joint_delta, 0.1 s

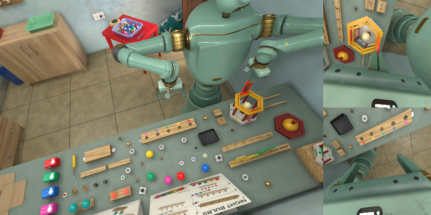R joints 131 76 -110 132 -114 117 -164, 337 -320 309, -1 0 -100, 0 -100 0, 110. L joints 124 38 -104 141 133 -90 44, 289 129 279, 0 0 -100, -99 -16 0, 2. Torso joints 337. Base. Camera 832 -340 1042, -51 -5 -86, 10 99 -11

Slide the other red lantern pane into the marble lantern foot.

R500499500499500500500500 L445493468509410519518498 B500500500
